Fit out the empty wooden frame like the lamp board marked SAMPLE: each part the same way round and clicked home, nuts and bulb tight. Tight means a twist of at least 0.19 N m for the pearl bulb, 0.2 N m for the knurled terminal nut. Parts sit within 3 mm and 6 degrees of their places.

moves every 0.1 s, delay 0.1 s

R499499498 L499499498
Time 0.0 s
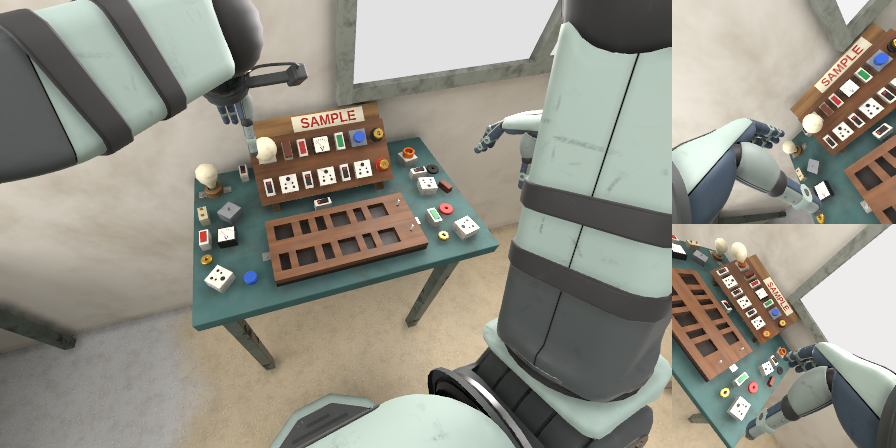C553 R570581342500600501461500592080t513490603i518589604m503590605r489590602e537506286 L463571353500600501539500408080t513510603i518411604m503411605r489410602e451518263 E476553

R499502498 L499502498
R500508499e500510501 L499508498e501510502
R500514499e500517501 L500514499e501517501
R499514499e500517500 L500514499e501518501
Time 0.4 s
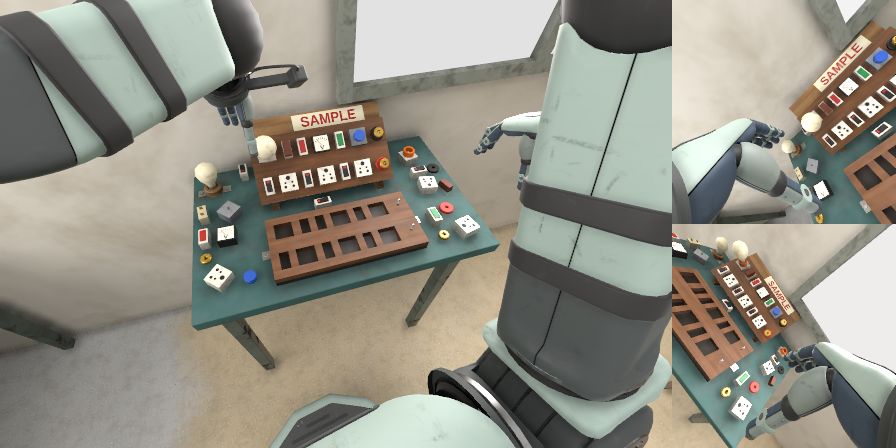C553 R570581342500600500461500592080t513490603i518589604m503590605r489590602e537507287 L463572353500600500539500408080t513510603i518411604m503411605r489410602e451519264 E476553

R499507499e500509500 L499508499e501510501
L499502498e500504501
hold
R500499498
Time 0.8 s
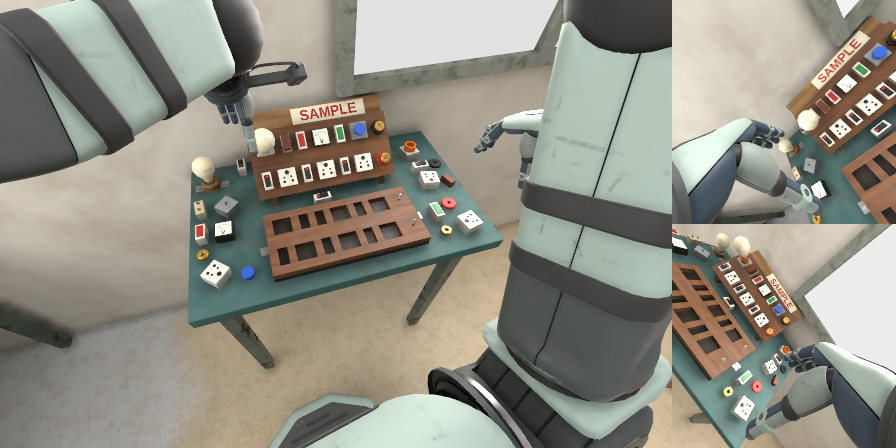C553 R570581342500600501461500592080t513490603i518589604m503590605r489590602e537506286 L463571353500600501539500408080t513510603i518411604m503411605r489410602e451518263 E476553

hold
hold
Le497504504
Le493508508
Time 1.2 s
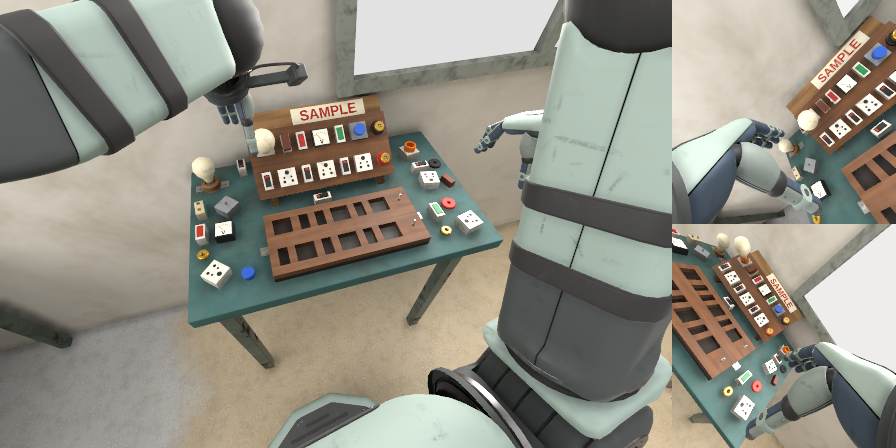C553 R570581342500600501461500592080t513490603i518589604m503590605r489590602e537506286 L463572353500600500539500408080t513510603i518411604m503411605r489410602e451519263 E476553

Le492510510
Le492511510
L500499499e493512511
L500499498e496509508
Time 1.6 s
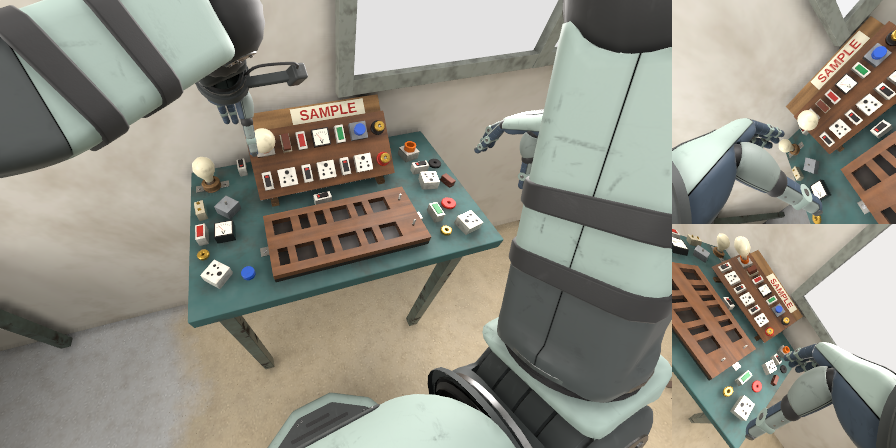C553 R570581342500600501461500592080t513490603i518589604m503590605r489590602e537506286 L463572353501600501539500408080t513510603i518411604m503411605r489410602e448522267 E476553

Le499505504
hold
hold
hold
B501498499
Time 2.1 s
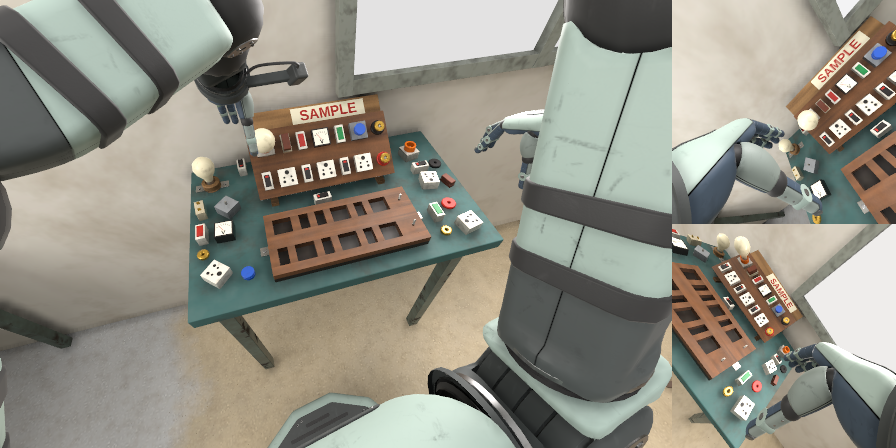C553 R570581342500600501461500592080t513490603i518589604m503590605r489590602e537506286 L463571353501600500539500408080t513510603i518411604m503411605r489410602e446524269 E476553

B503489494
B507476487
B510463480
B513453474
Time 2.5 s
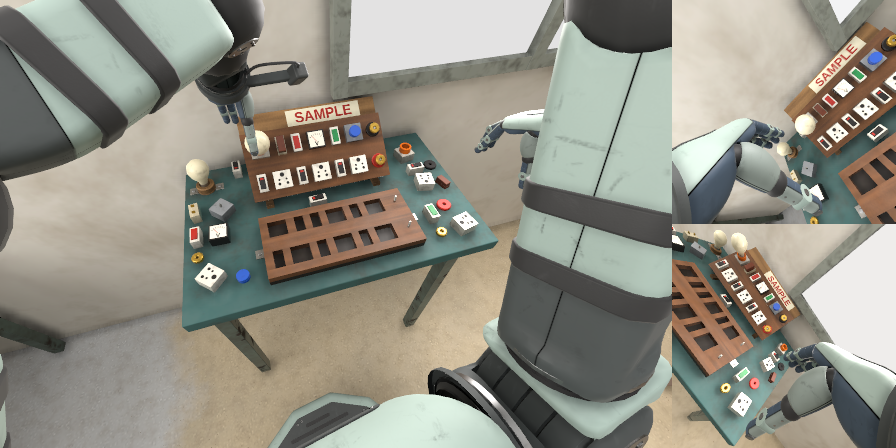C553 R570580342501600501461499592080t513490603i518589604m503590605r489590602e539507288 L464571353501600501539500408080t513510603i518411604m503411605r489410602e449524270 E476553

B514448472
B514449472
B512455475
B509465480
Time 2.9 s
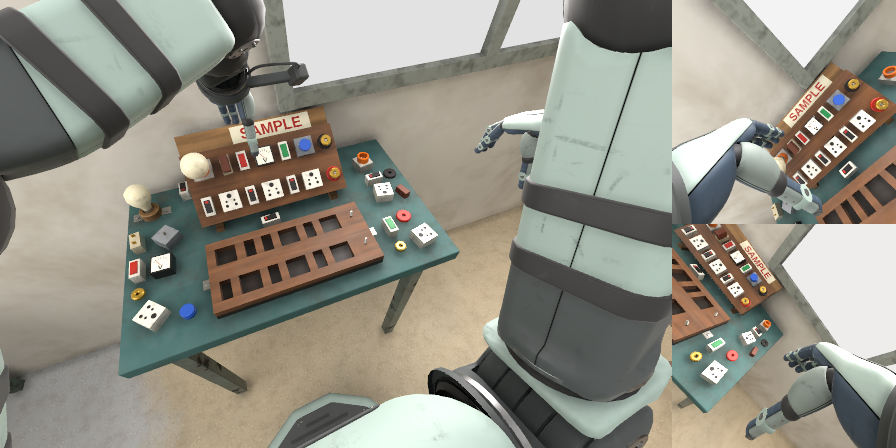C553 R570581342500600500461500592080t513490603i518589604m503590605r489590602e536506286 L463572352500600500539500408080t513510603i518411604m503411605r489410602e446524268 E476553

B506477488
hold
hold
hold
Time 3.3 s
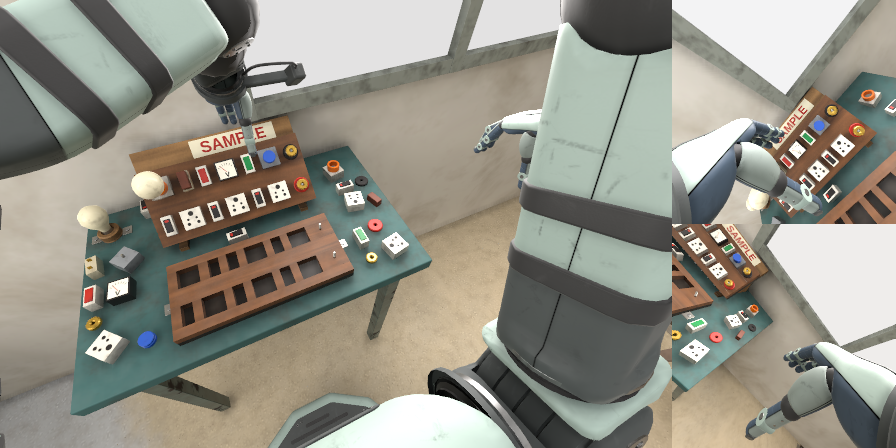C553 R569581341500600501461500592080t513490603i518589604m503590605r489590602e534506285 L462571352500600500539500408080t513510603i518411604m503411605r489410602e444523267 E476553

hold
hold
hold
hold
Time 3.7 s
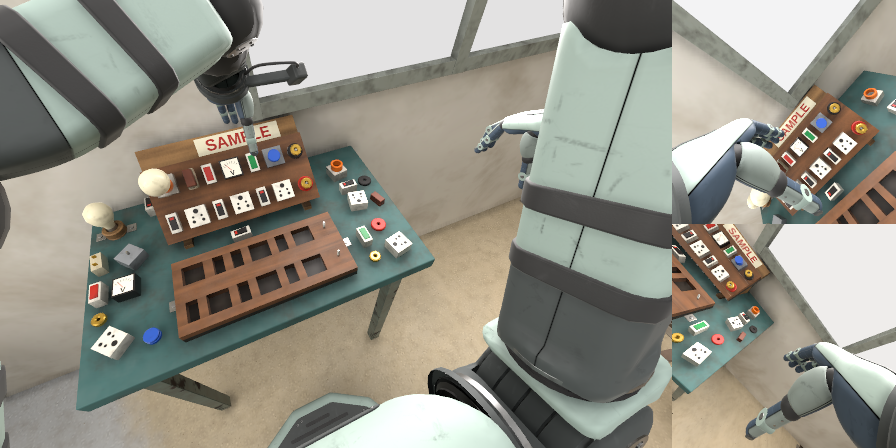C553 R570580342500600501461500592080t513490603i518589604m503590605r489590602e538506287 L463571353501600501539500408080t513510603i518411604m503411605r489410602e447524269 E476553

hold
hold
hold
E503501
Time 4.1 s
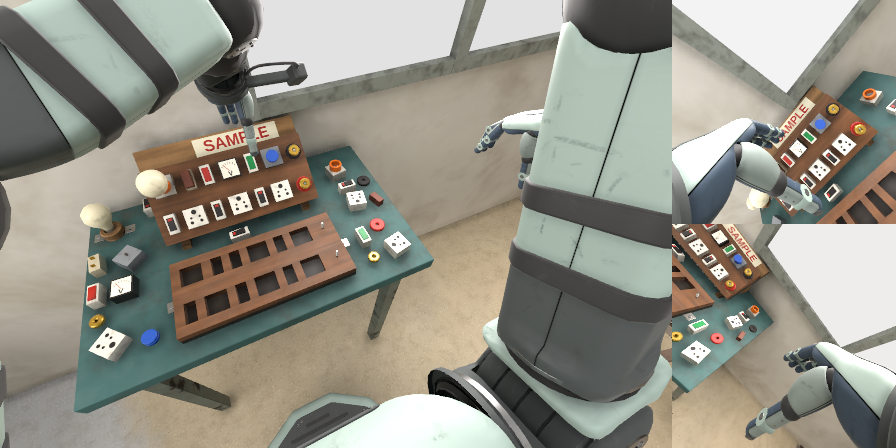C553 R570580342500600501461500592080t513490603i518589604m503590605r489590602e537506286 L463571353501600500539500408080t513510603i518411604m503411605r489410602e446524269 E476553

E521509
E549521
E576533
E586537
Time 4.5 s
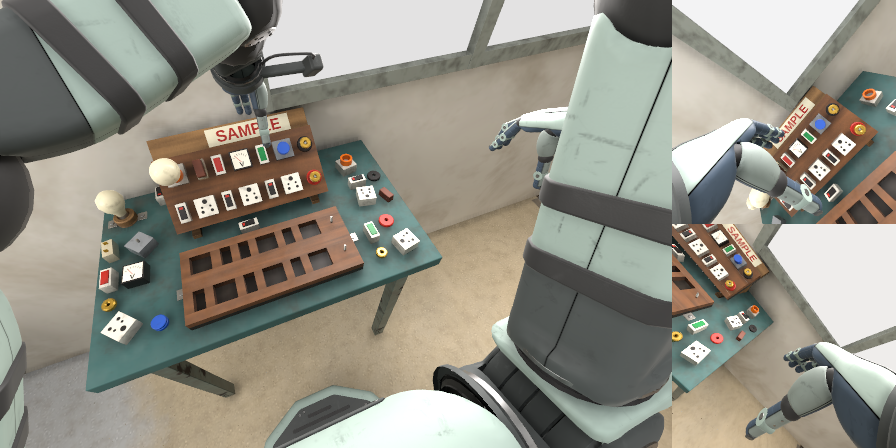C555 R578580337500600500468500595080t513490603i518589604m503590605r489590602e541506284 L472571355500600500532500405080t513510603i518411604m503411605r489410602e449523273 E480555

E573532
hold
hold
hold
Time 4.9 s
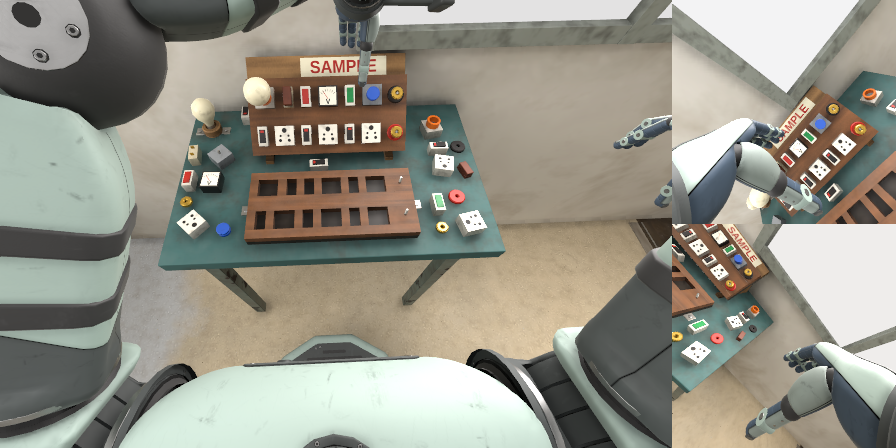C562 R607577309501600500499500600080t513490603i518589604m503590605r489590602e555503270 L512568360501600500501500400080t513510603i518411604m503411605r489410602e465521288 E499562

hold
hold
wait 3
Lr500504501
Li501500500m501500500r500524499
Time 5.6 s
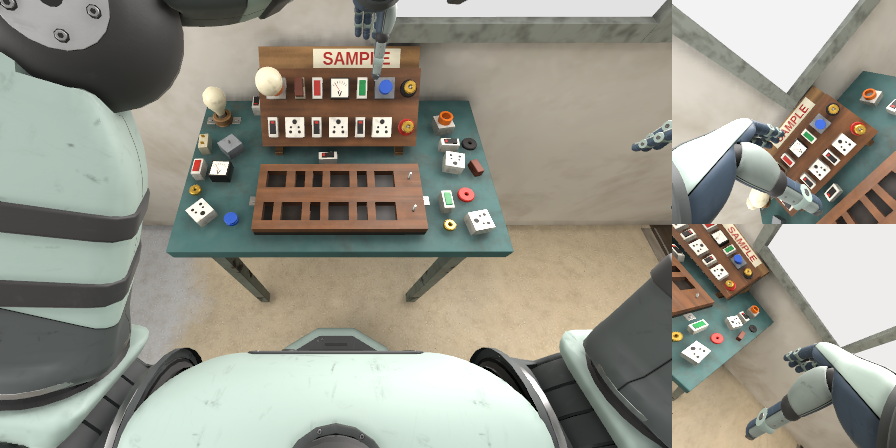C563 R609577307501600500502500600080t513490603i518589604m503590605r489590602e556503269 L516568359501600500499500400080t513510603i518411604m503411605r489410602e466521289 E500563

Li502500500r501551481
Lm502500500r502550460
Lr503529456
hold
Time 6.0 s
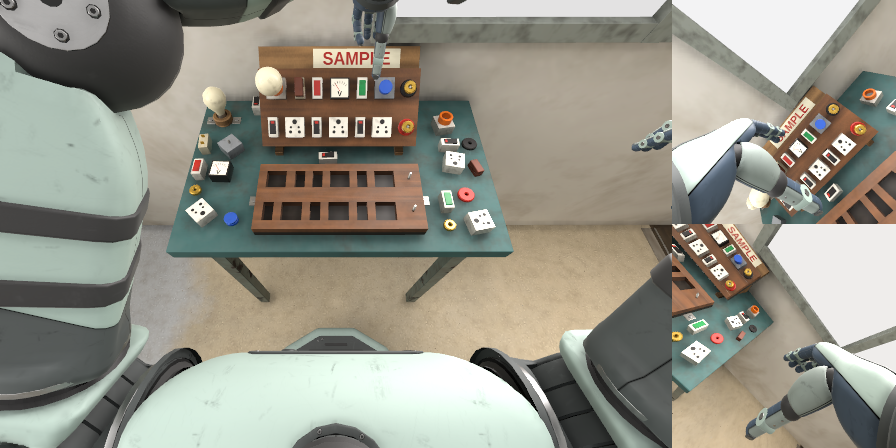C563 R609577307501600500502500600080t513490603i518589604m503590605r489590602e556503269 L516568359501600500499500400080t513510603i520411604m505411605r492466567e466521289 E500563

hold
Lr500500497
hold
Rr500496501
Ri501500500m501500500r500476499
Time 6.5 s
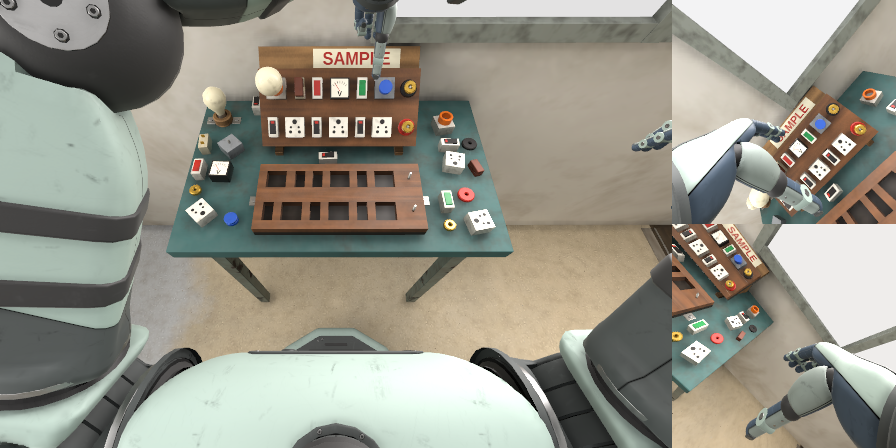C563 R609577307501600500502500600080t513490603i518589604m503590605r489590602e556503269 L516568359501600500499500400080t513511603i520411604m505411605r491466556e466521289 E500563

Ri502500500r501449481
Rm502500500r502450459
Rr503472459
Rr502493472
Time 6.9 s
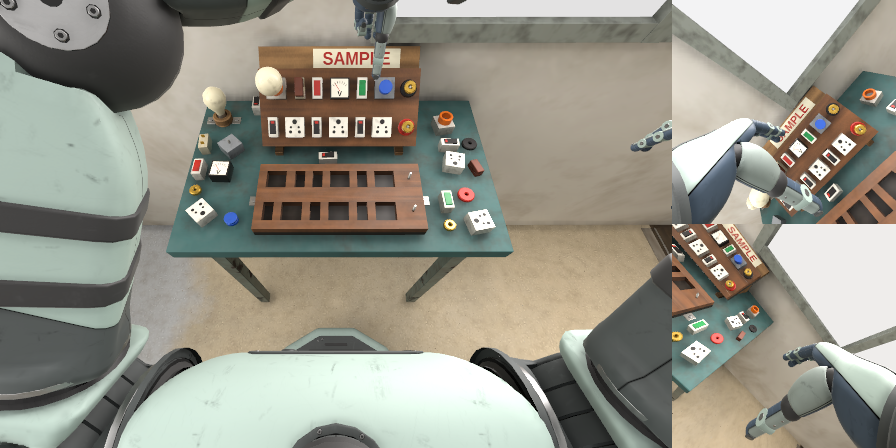C563 R609577307501600500502500600080t513490603i520589604m505590605r492534567e556503269 L516568359501600500499500400080t513511603i520411604m505411605r491466556e466521289 E500563

hold
Rr500500495
R498499500t500503501i500495501m500497500 L494500498t500497501i500505501m500503500
R496498501500499500500t500506501i500492501m500494500 L484500495500501500500t500494501i500508501m500506500e482492499
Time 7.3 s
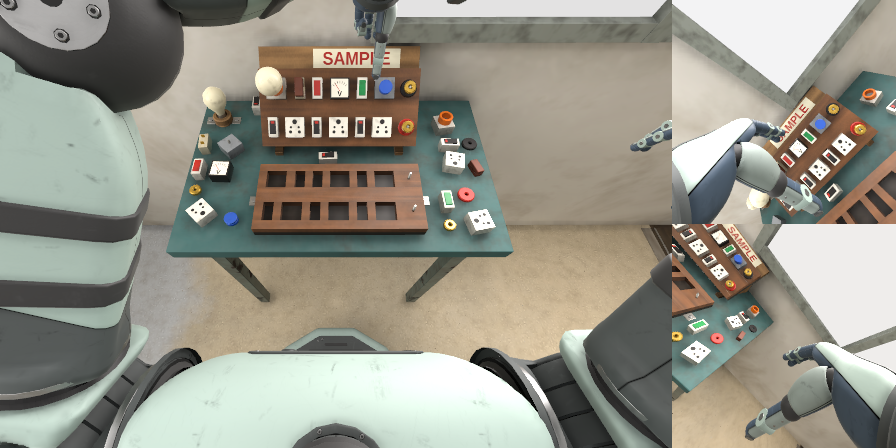C563 R608577307500600500502500600080t513490603i520588605m505589605r492534556e556503269 L515568359501600500499500400080t513510603i520412605m505411605r491466556e465520290 E500563

R494499504t500509501m500491500 L470503491500502500500t500491501m500509500e465487498
R490503507500498500500i500495500m500490500 L454509486500502500500i500505500m500506500
R487508510500497500500t500505500i500495500m500495500 L444515483500503499500t500495500i500505500m500505500
R485512513500496500500i500499500m500499500 L441518482500504499500i500502500m500501500
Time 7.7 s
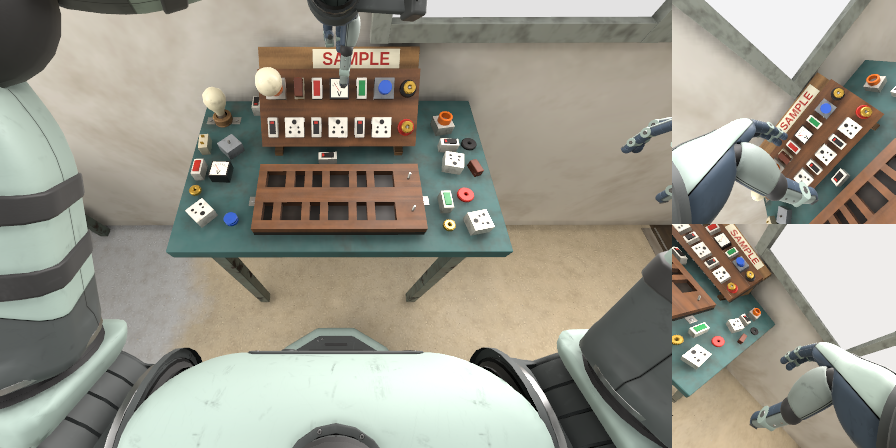C563 R606579309500600500499500600068t513498605i520580605m505579605r491534556e555504270 L501571356500600501496501400069t513502605i520420605m505419605r491466556e451516289 E500563

R484516514500496500500t500510501i500496501m500496500r500500499 L441520481499504500500t500490501i500505501m500506500r500500499
R483519515501496500500t500501500i500499500m500499500r500499500 L443520481499504501500t500499500i500501500m500501500
R483520516501496500500t500505500i500498500m500498500 L443520482499504501500t500498500m500501500e441515487
R483520516500495500500t500514499i500493500m500493499r500500498 L443521482499503500500t500503499m500501500
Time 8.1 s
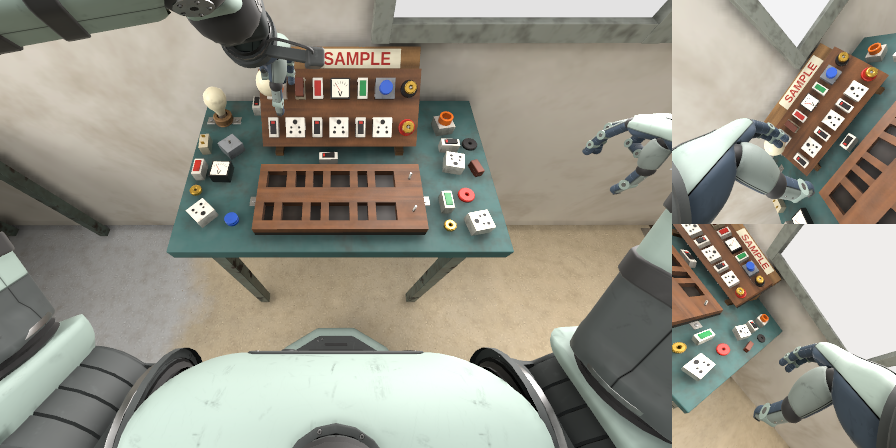C563 R599587317500600500492500600060t513504605i520576606m505577605r491533555e553507277 L473580348500600500490500401061t513497605i520424606m505422605r491466555e417519284 E500563

R482521515500495500500t500498500i501500500m500499500r500501500 L442522482499503500500t500501500m500501500
R483522515500496500500i500502500m500501500 L442521482500504500500
R484521514500496500500r500500501 L443521483500504500500
R486520513501496500500m500502500 L444522483500503500500
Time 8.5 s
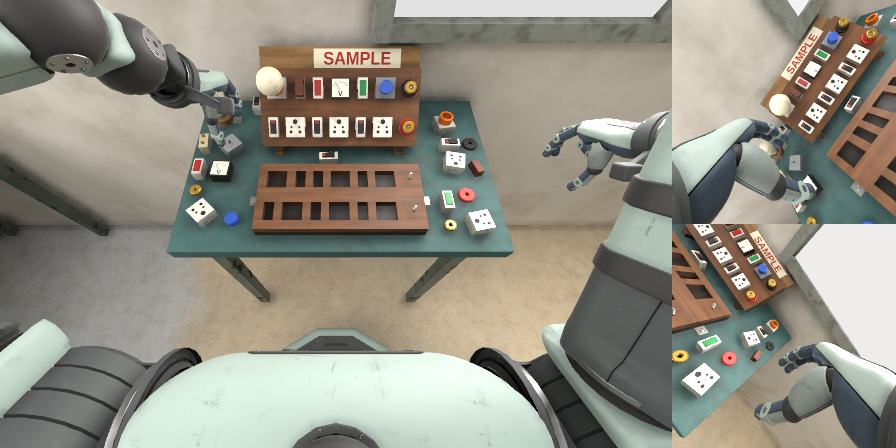C563 R593595323500600500486500599059t513504605i520576606m505575605r491534555e552511282 L451589342501600500485500401062t513498605i520423605m505423605r491466555e400526277 E500563

R488518511501497500500 L445523483500503500500e458541468
R491516508500498500500 L445523483500504501500e462547467
R493513506500498500500 L448523484499504501500e470548469
R496510504 L456521486
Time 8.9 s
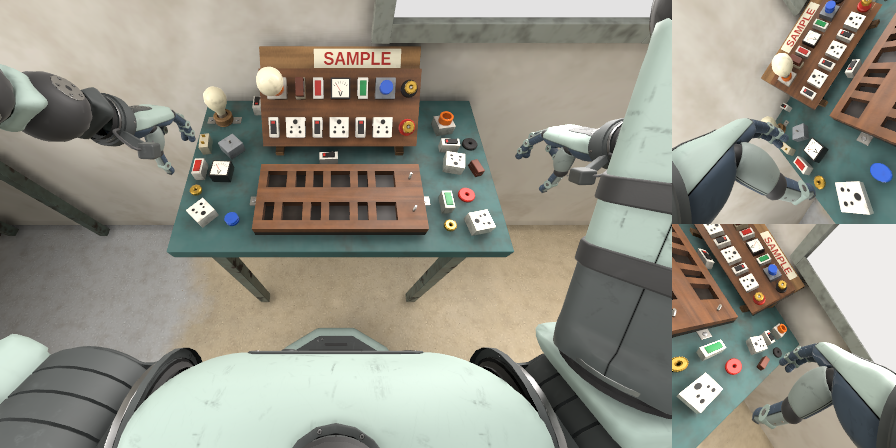C563 R588603328500600500482500598062t513502605i520577606m505576605r491534555e551515287 L427599336500600500480500402062t513498605i520423605m505423605r491466555e381544263 E500563

R498507503 L467517490500502500500
R500505501 L481511494
R501503500 L491507496
L497503498
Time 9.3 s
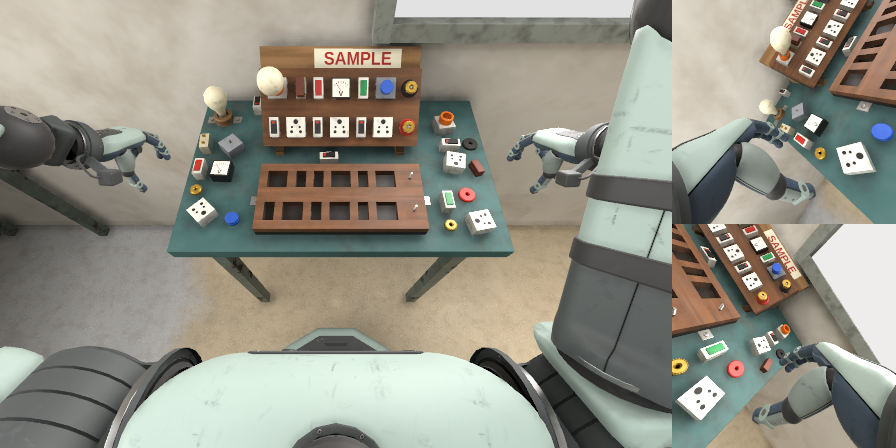C563 R587606330500600500481500598062t513502605i520577606m505576605r491534555e552517289 L414606332500600500477500403062t513498605i520423605m505423605r491466555e374559252 E500563

R501500499
hold
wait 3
R502500498 L502498498
hold
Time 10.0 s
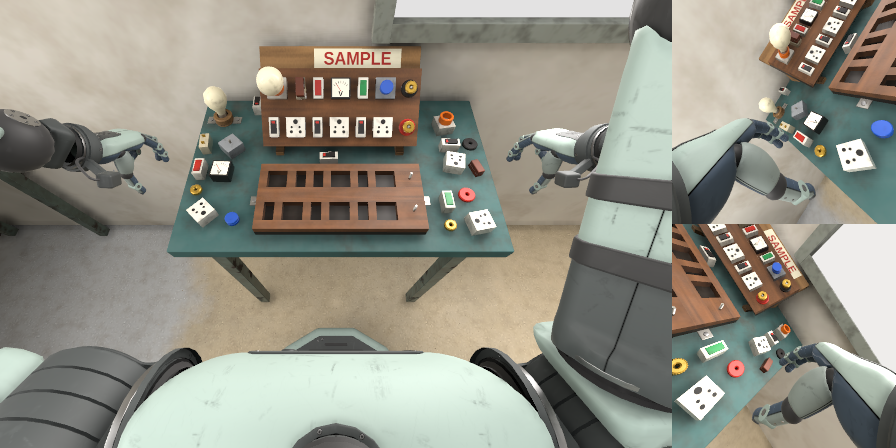C563 R587606330500600500481500598062t513502605i520577606m505576605r491534555e551517289 L414607332500600500478500403062t513498605i520423605m505423605r491466555e374559252 E500563

R501499498
hold
hold
R497503502500497500500t500499500i500501500m500499500 L501498505500499500500t500501500i500501500m500501500
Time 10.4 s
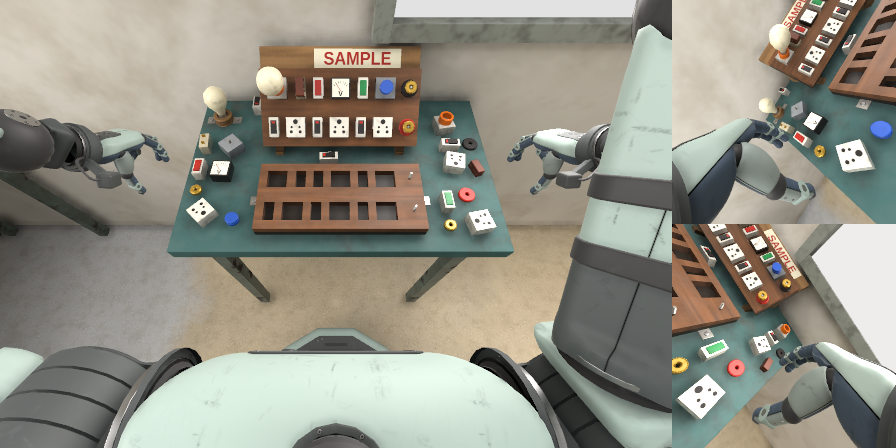C563 R587606329500600500481500598062t513502605i520577606m505576605r491534555e552517289 L414606332500600500478500403062t513498605i520423605m505423605r491466555e374559252 E500563

R494508505501494500500t500503500i500497500m500496500e501509509 L503499512500497500500t500499500
R489521509501490500500 L505510523500493500500t500490500i500505500m500505499r500500499
R485534513500487500500 L506523533501490500500t500499500i500501500m500501500r500500501
R483542515501485500500t500499500i500501500 L507533539501489500500t500493500i500504500m500504500r500500499
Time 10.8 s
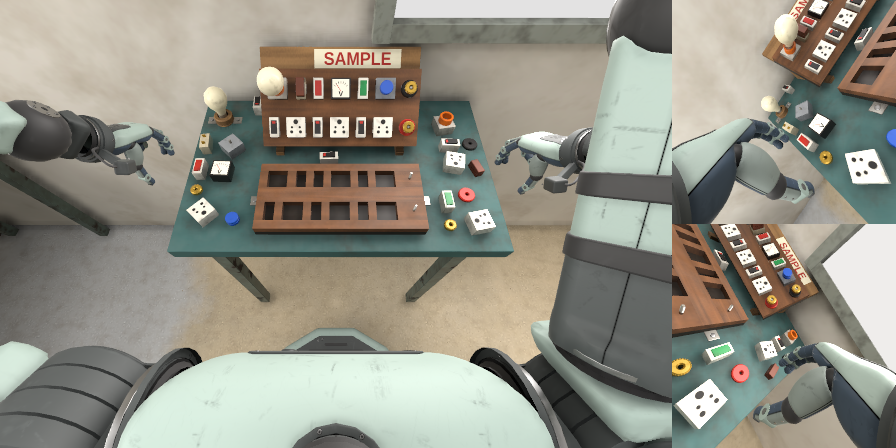C563 R583612333500600500470500595057t513504605i520574606m505573605r491534555e552521293 L416609340500600500485500401055t513494605i520426605m505426605r491466555e376555257 E500563

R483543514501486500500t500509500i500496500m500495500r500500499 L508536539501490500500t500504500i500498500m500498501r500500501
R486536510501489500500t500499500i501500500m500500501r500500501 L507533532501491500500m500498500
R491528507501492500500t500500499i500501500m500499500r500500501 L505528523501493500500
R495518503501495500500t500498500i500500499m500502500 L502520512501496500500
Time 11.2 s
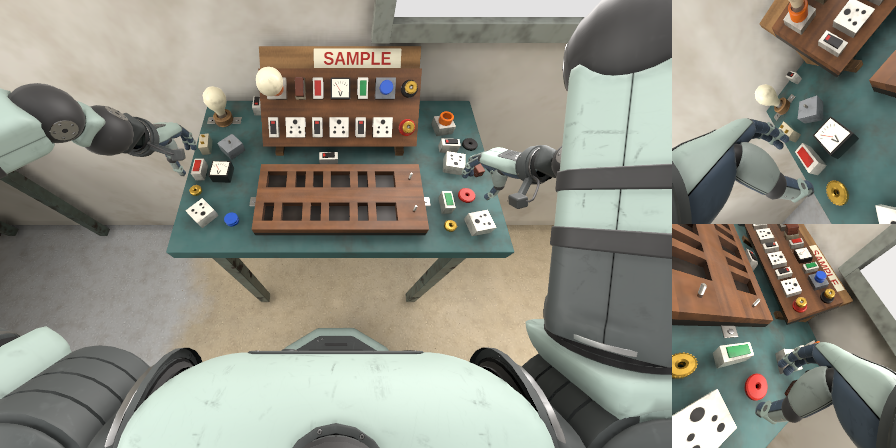C563 R576629338500600501453499588052t513507605i520573606m505571606r491534555e556532300 L418624355500600500499500400058t513496605i520425605m505425605r491466555e383551272 E500563

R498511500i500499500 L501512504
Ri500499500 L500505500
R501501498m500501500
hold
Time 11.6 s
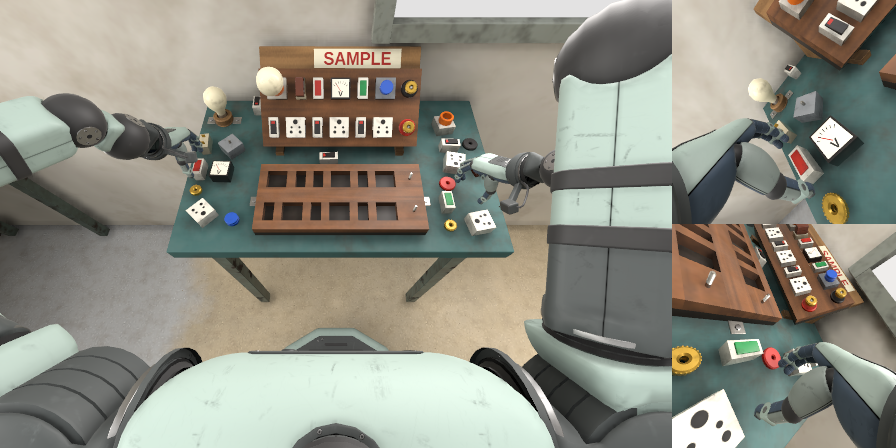C563 R575634339500600501450499587054t513506605i520573606m505572605r491534556e558536303 L419629357500600501501501400060t513497605i520425605m505424605r491466556e386552278 E500563

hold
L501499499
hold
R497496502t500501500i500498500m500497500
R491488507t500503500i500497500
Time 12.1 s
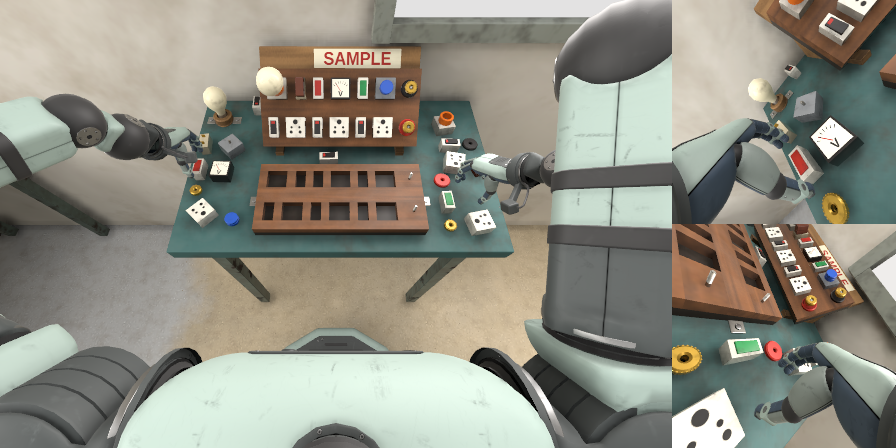C563 R576634339500600501450499587054t513506605i520573606m505573605r491534556e558536303 L419629357500600501501501400060t513497605i520425605m505424605r491466556e386552278 E500563

R484484512
R478486516t500499500i500501500e475495497
R479493515t500507499i500496499m500495499r500500499
R488501509t500499500i500499500m500499500
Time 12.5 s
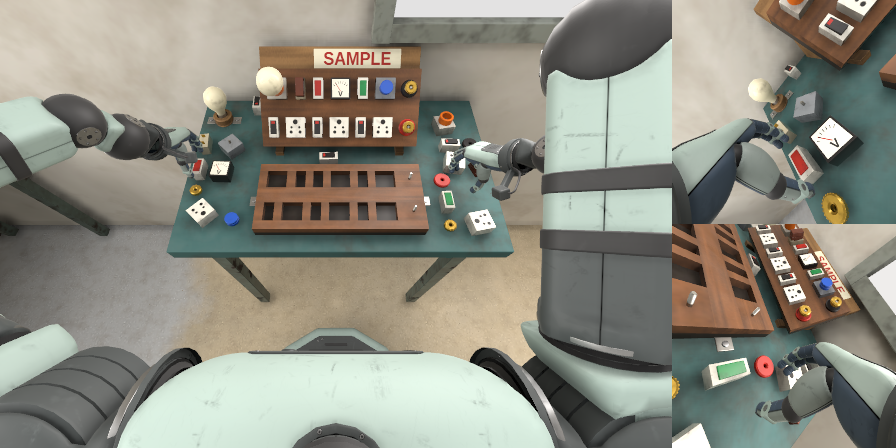C563 R568628345500600501450499587050t513508605i520571606m505570605r491534556e549534301 L419629357500600501501501400060t513497605i520425605m505424605r491466556e386552278 E500563

R496505503500500500500t500500499
R500504500t500498500m500502500
hold
Rm500501500
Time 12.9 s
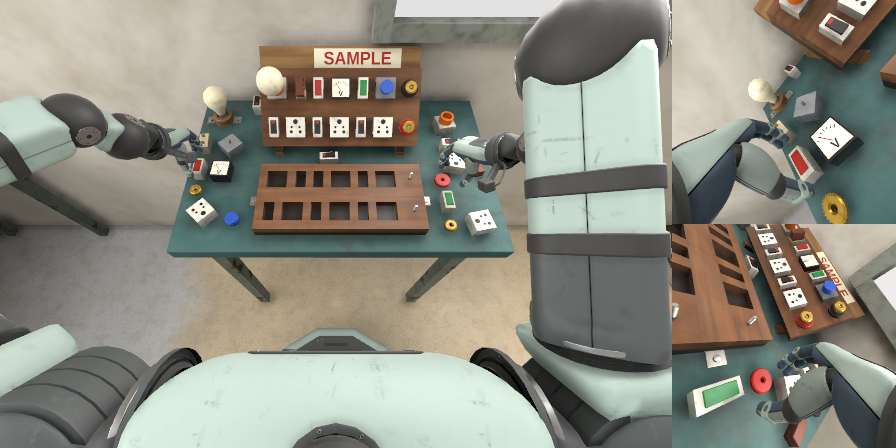C563 R566630347500600501450499587048t513509604i520570606m505569605r491534555e548535302 L419629357500600501501501400060t513497605i520425605m505424605r491466556e386552277 E500563

hold
R499501500t500497500i500503500m500504500
R494503505
R492505507t500498500
R494509505m500501500
